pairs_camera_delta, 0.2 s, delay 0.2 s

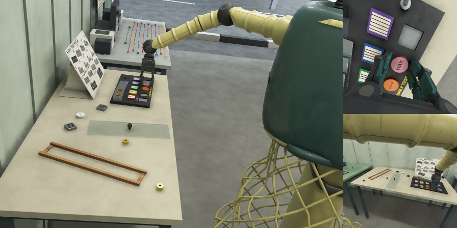R -156 -197 1966, -13 87 48, 99 8 12, 50. Base. Camera 835, 13 -87 -48

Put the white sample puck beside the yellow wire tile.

position x=+3 y=-23 z=-14 | base forward=+0 left=+0 turn_left=+0.0
